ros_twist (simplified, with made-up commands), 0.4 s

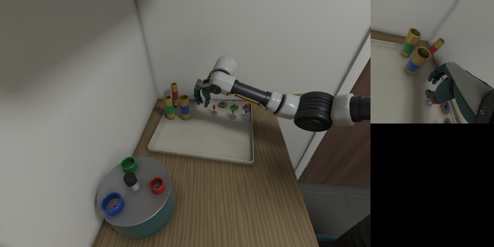R 606 -582 825, 0 0 -100, 66 -75 0, 21, tips 15 29 124, 24 65 125, 6 65 125, -10 40 66, -22 39 59. Base. Camera 583 106 1325, 12 -74 -67, -99 -9 -9

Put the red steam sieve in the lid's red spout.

twist: {linear: {x: -0.100, y: -0.026, z: 0.004}, angular: {x: -0.01, y: 0.00, z: 0.47}}
gripper: {position: 0.022}
thumb: {thumb_x: 0.000, thumb_y: 0.000, thumb_z: 0.000}
index: {index_x: 0.000, index_y: 0.000, index_z: 0.000}
middle: {middle_x: 0.000, middle_y: 0.000, middle_z: 0.000}
ring: {ring_x: 0.000, ring_y: 0.000, ring_z: 0.000}
little: {little_x: 0.000, little_y: 0.000, little_z: 0.000}
cmd_vel: {linear: {x: 0.000, y: 0.000}, angular: {z: 0.000}}
